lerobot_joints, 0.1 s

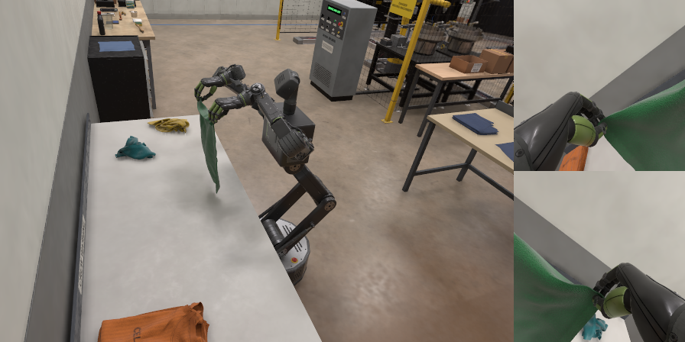R joints 119 36 -67 117 63 -101 72, 455 -109 1283, 50 1 -87, 87 -1 50, 2, tips 16 43 122, 21 60 126, 4 60 126, -12 53 122, -28 55 109. L joints 134 44 -82 116 72 -90 71, 453 139 1297, 50 0 -87, -87 0 -50, 0, tips 19 -44 122, 22 -61 126, 4 -57 124, -12 -54 122, -28 -55 109. Torso joints 386. Base. Camera 800 1457 2001, -32 -75 -58, -94 34 8
{"right_j1.pos": 119.4, "right_j2.pos": 36.4, "right_j3.pos": -67.2, "right_j4.pos": 116.9, "right_j5.pos": 62.6, "right_j6.pos": -101.4, "right_j7.pos": 72.1, "right_grip.pos": 2, "right_thumb_x.pos": 16.4, "right_thumb_y.pos": 42.9, "right_thumb_z.pos": 122.1, "right_index_x.pos": 21.5, "right_index_y.pos": 59.8, "right_index_z.pos": 126.1, "right_middle_x.pos": 3.7, "right_middle_y.pos": 59.8, "right_middle_z.pos": 125.6, "right_ring_x.pos": -12.5, "right_ring_y.pos": 52.8, "right_ring_z.pos": 121.5, "right_little_x.pos": -27.5, "right_little_y.pos": 54.7, "right_little_z.pos": 109.4, "left_j1.pos": 134.0, "left_j2.pos": 43.8, "left_j3.pos": -82.1, "left_j4.pos": 116.0, "left_j5.pos": 71.6, "left_j6.pos": -89.7, "left_j7.pos": 70.9, "left_grip.pos": 0, "left_thumb_x.pos": 19.1, "left_thumb_y.pos": -44.2, "left_thumb_z.pos": 121.8, "left_index_x.pos": 21.7, "left_index_y.pos": -60.7, "left_index_z.pos": 125.9, "left_middle_x.pos": 4.0, "left_middle_y.pos": -57.2, "left_middle_z.pos": 124.3, "left_ring_x.pos": -12.1, "left_ring_y.pos": -53.5, "left_ring_z.pos": 122.0, "left_little_x.pos": -27.7, "left_little_y.pos": -55.4, "left_little_z.pos": 109.4, "t1.pos": 385.7, "forward.pos": 0.0, "left.pos": 0.0, "turn_left.pos": 0.0}

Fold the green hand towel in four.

{"right_j1.pos": 117.5, "right_j2.pos": 37.2, "right_j3.pos": -69.0, "right_j4.pos": 118.3, "right_j5.pos": 63.2, "right_j6.pos": -100.4, "right_j7.pos": 73.7, "right_grip.pos": 0, "right_thumb_x.pos": 17.6, "right_thumb_y.pos": 56.9, "right_thumb_z.pos": 115.5, "right_index_x.pos": 20.4, "right_index_y.pos": 46.3, "right_index_z.pos": 121.3, "right_middle_x.pos": 4.4, "right_middle_y.pos": 53.0, "right_middle_z.pos": 122.4, "right_ring_x.pos": -12.5, "right_ring_y.pos": 51.8, "right_ring_z.pos": 121.5, "right_little_x.pos": -27.4, "right_little_y.pos": 55.6, "right_little_z.pos": 109.4, "left_j1.pos": 131.7, "left_j2.pos": 44.5, "left_j3.pos": -83.3, "left_j4.pos": 117.7, "left_j5.pos": 71.8, "left_j6.pos": -89.2, "left_j7.pos": 72.2, "left_grip.pos": 0, "left_thumb_x.pos": 17.2, "left_thumb_y.pos": -54.6, "left_thumb_z.pos": 117.6, "left_index_x.pos": 20.3, "left_index_y.pos": -48.7, "left_index_z.pos": 121.2, "left_middle_x.pos": 4.5, "left_middle_y.pos": -54.3, "left_middle_z.pos": 123.0, "left_ring_x.pos": -12.1, "left_ring_y.pos": -54.3, "left_ring_z.pos": 122.0, "left_little_x.pos": -27.6, "left_little_y.pos": -56.3, "left_little_z.pos": 109.4, "t1.pos": 385.7, "forward.pos": 0.0, "left.pos": -0.2, "turn_left.pos": 0.0}
